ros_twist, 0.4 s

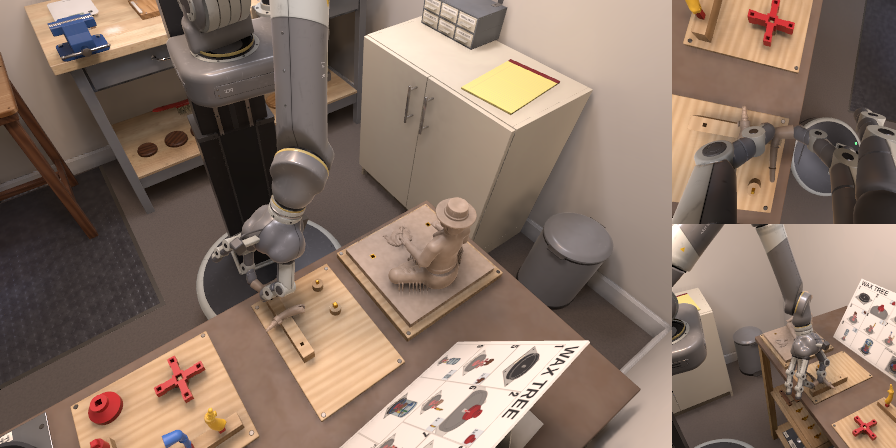R 491 -117 86, 3 -42 -91, -95 -28 10, 22, tips 0 -24 175, 30 99 175, 0 21 177, -30 95 176. Camera 950 -168 774, -58 28 -76, 44 90 -1

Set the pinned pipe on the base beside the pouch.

twist: {linear: {x: -0.034, y: 0.217, z: 0.016}, angular: {x: -0.04, y: -0.05, z: 0.81}}
gripper: {position: 0.007}
thumb: {thumb_x: 0.000, thumb_y: 0.000, thumb_z: 0.000}
index: {index_x: 0.000, index_y: 0.000, index_z: 0.000}
middle: {middle_x: 0.000, middle_y: 0.000, middle_z: 0.000}
ring: {ring_x: 0.000, ring_y: 0.000, ring_z: 0.000}
